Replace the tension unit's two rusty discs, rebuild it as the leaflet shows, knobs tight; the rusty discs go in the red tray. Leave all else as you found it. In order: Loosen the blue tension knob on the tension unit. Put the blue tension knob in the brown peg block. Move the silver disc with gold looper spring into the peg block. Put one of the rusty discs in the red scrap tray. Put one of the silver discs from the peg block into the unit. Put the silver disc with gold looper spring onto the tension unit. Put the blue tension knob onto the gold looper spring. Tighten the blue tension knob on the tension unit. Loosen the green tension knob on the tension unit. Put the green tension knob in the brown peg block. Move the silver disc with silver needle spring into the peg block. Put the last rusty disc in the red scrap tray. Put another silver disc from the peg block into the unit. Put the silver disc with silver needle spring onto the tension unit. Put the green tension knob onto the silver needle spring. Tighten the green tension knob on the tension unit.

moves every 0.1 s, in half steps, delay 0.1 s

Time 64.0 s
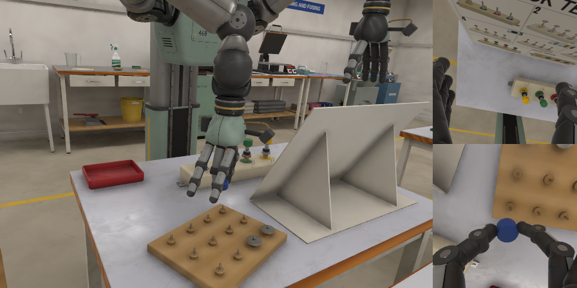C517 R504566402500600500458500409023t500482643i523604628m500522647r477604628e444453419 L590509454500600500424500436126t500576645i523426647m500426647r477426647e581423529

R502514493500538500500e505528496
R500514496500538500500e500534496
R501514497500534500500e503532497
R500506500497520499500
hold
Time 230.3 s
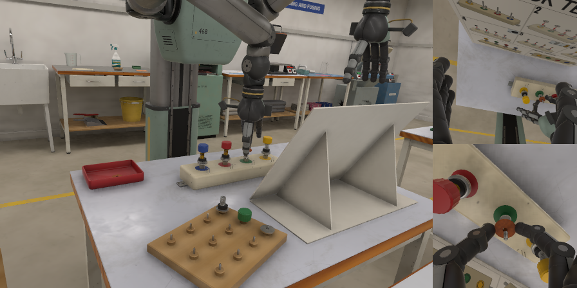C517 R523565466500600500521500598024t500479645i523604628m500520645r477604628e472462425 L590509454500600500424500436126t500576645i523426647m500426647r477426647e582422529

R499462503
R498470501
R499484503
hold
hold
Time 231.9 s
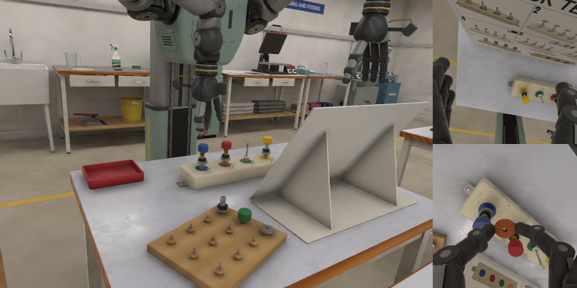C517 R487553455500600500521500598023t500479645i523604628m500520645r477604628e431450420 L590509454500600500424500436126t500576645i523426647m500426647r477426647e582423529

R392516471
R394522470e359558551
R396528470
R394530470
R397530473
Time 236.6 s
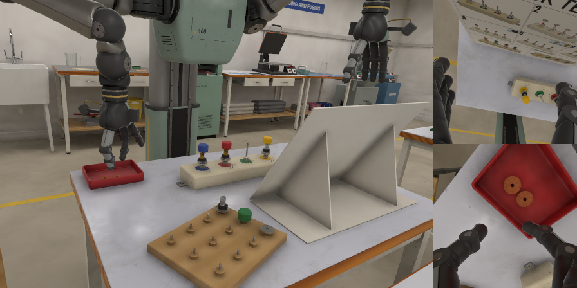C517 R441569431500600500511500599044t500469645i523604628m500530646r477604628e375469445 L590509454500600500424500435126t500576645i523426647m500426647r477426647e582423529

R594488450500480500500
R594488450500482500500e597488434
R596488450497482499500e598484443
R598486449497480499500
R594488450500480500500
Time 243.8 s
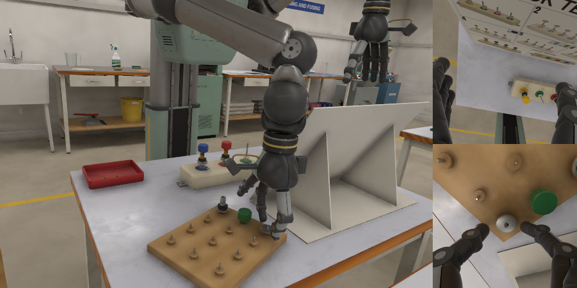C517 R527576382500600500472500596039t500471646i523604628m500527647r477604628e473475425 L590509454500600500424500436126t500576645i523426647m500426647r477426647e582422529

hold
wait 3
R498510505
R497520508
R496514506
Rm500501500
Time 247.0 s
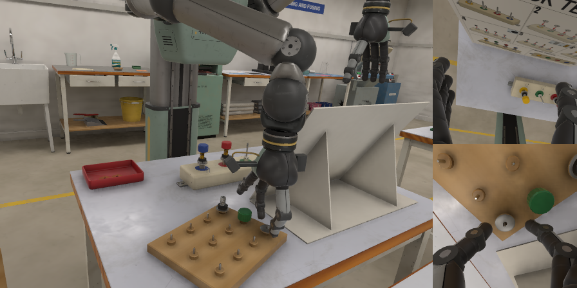C517 R527575382500600500472500596042t500475647i523604628m500534650r477604628e472475425 L590509454500600500424500436126t500576645i523426647m500426647r477426647e582422529

hold
hold
Rt500494498m500497498
hold
Rm500497497
hold
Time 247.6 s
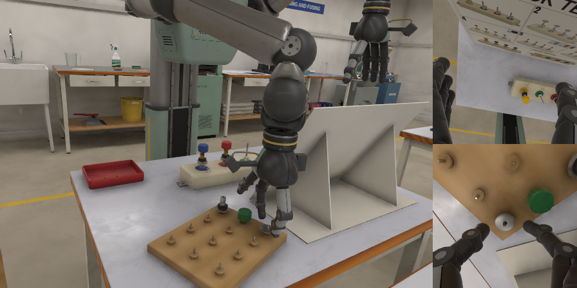C517 R527575382500600500472500596043t500470646i523604628m500531648r477604628e472475425 L590509454500600500424500436126t500576645i523426647m500426647r477426647e582422529

hold
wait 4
R497512503
R497522503
R497516503
hold
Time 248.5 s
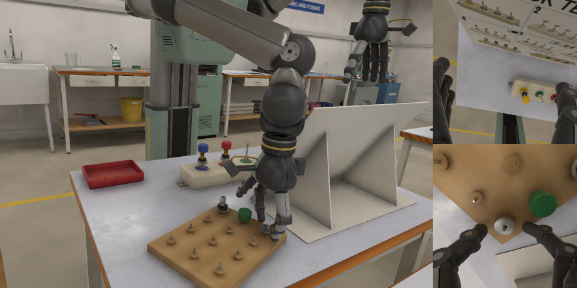C517 R527578382500600500472500596043t500469645i523604628m500530647r477604628e473476425 L590509454500600500424500436126t500576645i523426647m500426647r477426647e582422529

R497498503
hold
Rt500510500m500492500
Rm500490500
hold
hold
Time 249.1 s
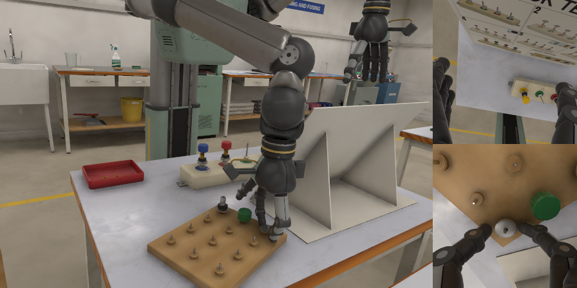C517 R527578382500600500472500596029t500476645i523604628m500522647r477604628e473477425 L590509454500600500424500436126t500576645i523426647m500426647r477426647e582422529

R498498505
Rt500502499m500498500
Rt500503499m500497500
Rt500504499m500496500
Rt500505499m500495499
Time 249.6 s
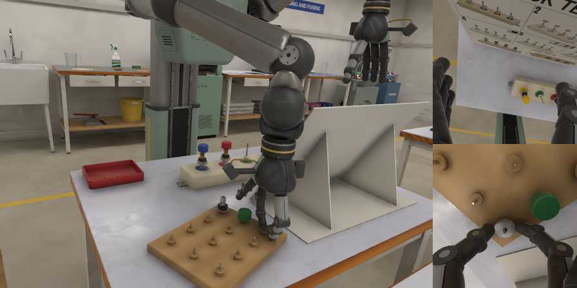C517 R527578382500600500472500596025t500478645i523604628m500521647r477604628e473477425 L590509454500600500424500436126t500576645i523426647m500426647r477426647e582422529

Rt500505498m500494498
Rm500493497
hold
Rt500503499m500492496
hold
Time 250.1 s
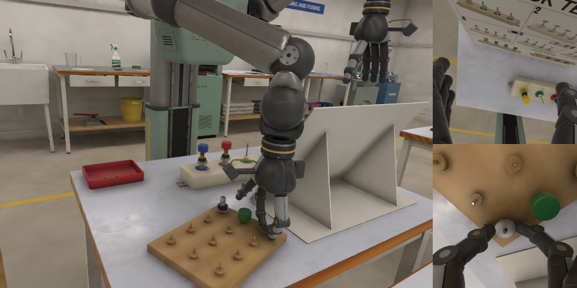C517 R527578382500600500472500596023t500479644i523604628m500520647r477604628e473477425 L590509454500600500424500436126t500576645i523426647m500426647r477426647e582422529

R497492503
R499486503
R500480504
R500476504
R497482503
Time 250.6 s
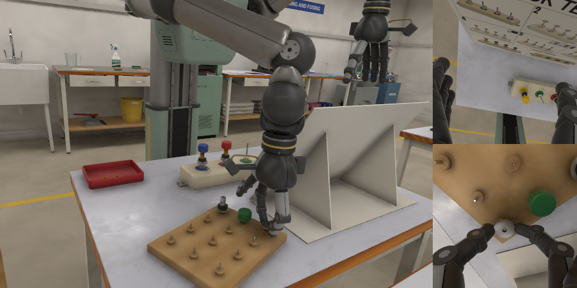C517 R527576382500600500472500596023t500478645i523604628m500519645r477604628e472476425 L590509454500600500424500436126t500576645i523426647m500426647r477426647e582422529

hold
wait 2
R500498504
R498494505
R495478508
R486460514
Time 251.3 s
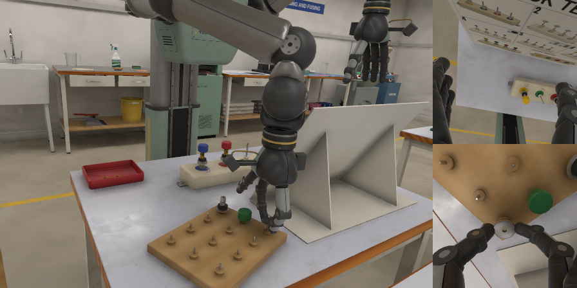C517 R526574382500600500472500596023t500478645i523604628m500519645r477604628e471474424 L590509454500600500424500436126t500576645i523426647m500426647r477426647e582422529

R467444532
R449436552e418448476
R437438565e411440481
R437444576e421446490
R451454590501508502500e437456497
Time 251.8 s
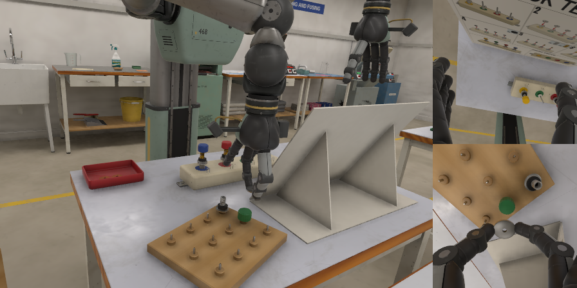C517 R516560392501600499472501596023t500478645i523604628m500519645r477604628e452462419 L590509454500600501424500436126t500576645i523426647m500426647r477426647e582422529

R468464600501516502500e455468500
R490476607503518501500e491472504
R509486612503520501500e514480503
R520494612503522501500e529494502
R525498613503522501500e545498504
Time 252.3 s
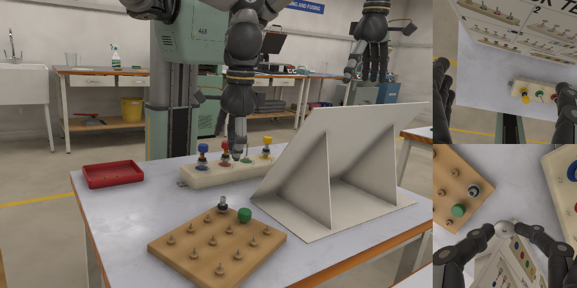C517 R510552418500600499485501599023t500478645i523604628m500519645r477604628e442453419 L590509454500600501424500436126t500576645i523426647m500426647r477426647e582422529

R528498611503522501500e559482509
R530498611500522500500e566484511
R528498611500524500500e566498511
R526502610503522501500e570510514
R524510600503520501500e574516518
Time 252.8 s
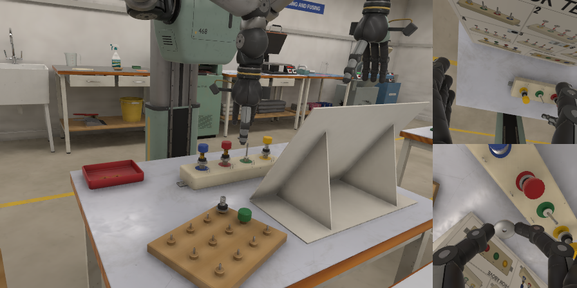C517 R518552448500600499506501600023t500478645i523604628m500519645r477604628e457451421 L590509454500600500424500436126t500576645i523426647m500426647r477426647e582422529

R521520586500518500500e567520517
R514528557500514500500e551524515
R506528526502508499500
R499518509
R498506501
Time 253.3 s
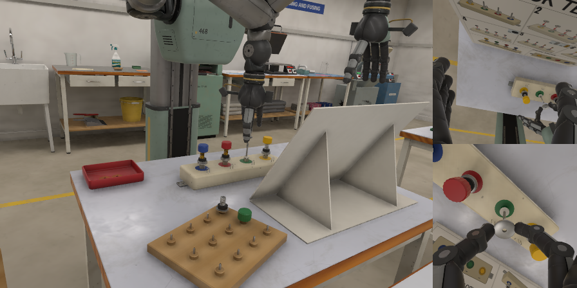C517 R522558467499600500521500598023t500478645i523604628m500519645r477604628e471455425 L590509454500600500424500436126t500576645i523426647m500426647r477426647e582422529

hold
hold
hold
hold
hold
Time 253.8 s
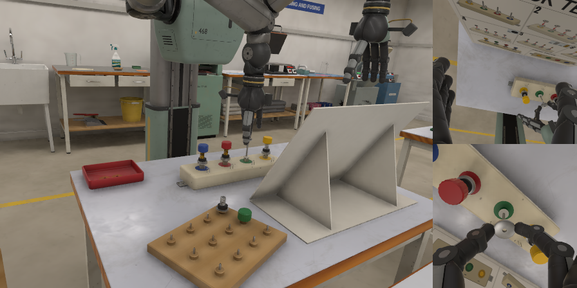C517 R522559467500600500521500598023t500478645i523604628m500519645r477604628e471456425 L590509454500600500424500436126t500576645i523426647m500426647r477426647e582422529

R500500500
hold
hold
hold
R499502503
R500506500
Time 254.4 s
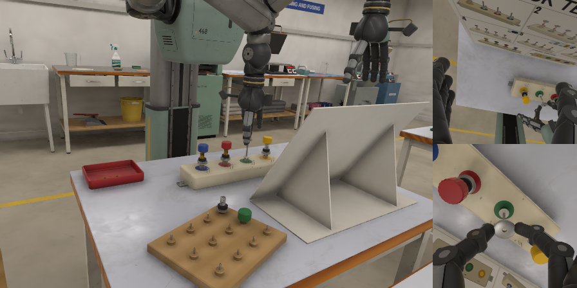C517 R523559466500600500521500598023t500478645i523604628m500519645r477604628e471456425 L590509454500600500424500436126t500576645i523426647m500426647r477426647e582422529

R500508500
R499508503
R499504503
hold
hold
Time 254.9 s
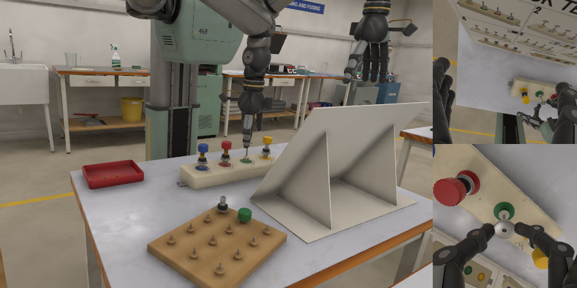C517 R523561466500600500521500598023t500478645i523604628m500519645r477604628e472458425 L590509454500600500424500436126t500576645i523426647m500426647r477426647e582422529

R499510503
R499520503
R498528501
R498530501
R499530503
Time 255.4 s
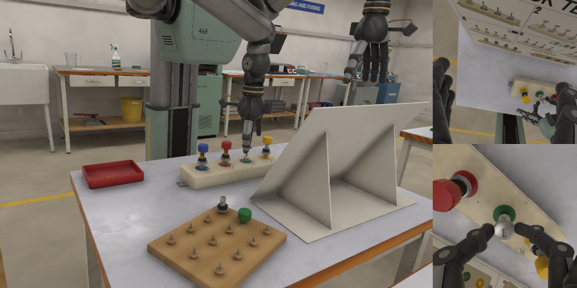C517 R523566466500600500521500598023t500478645i523604628m500519645r477604628e472461425 L590509454500600500424500436126t500576645i523426647m500426647r477426647e582422529

R499528503
R498516501
hold
hold
Rt500490500m500510500
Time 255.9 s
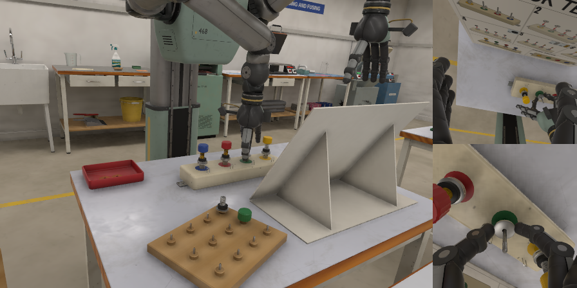C517 R523571466500600500521500598023t500478645i523604628m500519645r477604628e473465425 L590509454500600500424500436126t500576645i523426647m500426647r477426647e582422529

Rt500483500m500511500
Rt500480499m500511499
Rt500492500m500508501
Rt500502500m500502501
Rt500506501
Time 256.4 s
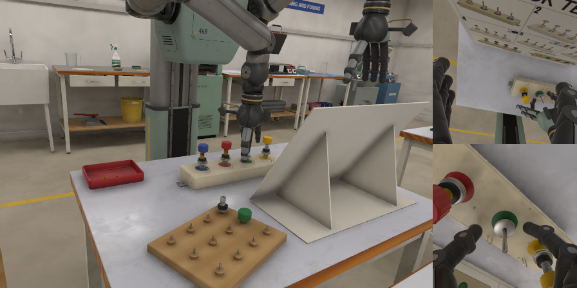C517 R523571466500600500521500598052t500462645i523604628m500531645r477604628e473465425 L590509454500600500424500436126t500576645i523426647m500426647r477426647e582422529

Rt500506500m500498501
hold
hold
hold
R499480503
R499462503
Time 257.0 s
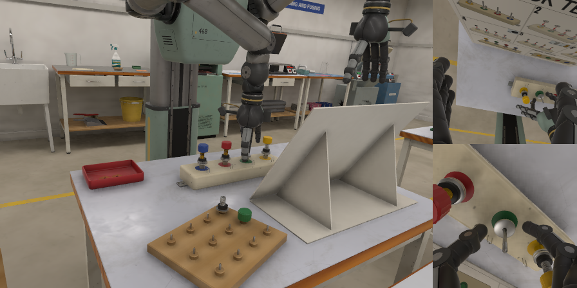C517 R523570466500600500521500598044t500469645i523604628m500530647r477604628e473465425 L590509454500600500424500436126t500576645i523426647m500426647r477426647e582422529

R499452503e496466501
R498448501
R498444494
R493448483
R485468450
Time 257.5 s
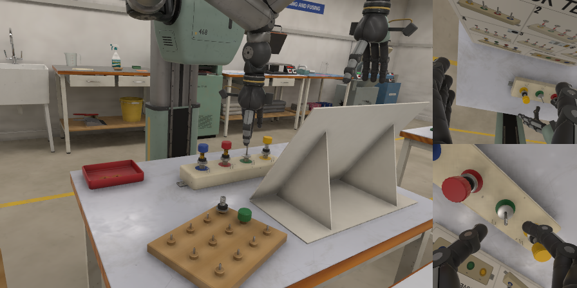C517 R523558466500600500521500598044t500469645i523604628m500530647r477604628e470456424 L590509454500600500424500436126t500576645i523426647m500426647r477426647e582423529

R477488419
R470504402e433496481
R469512398
R471514398497500499500
R470514400
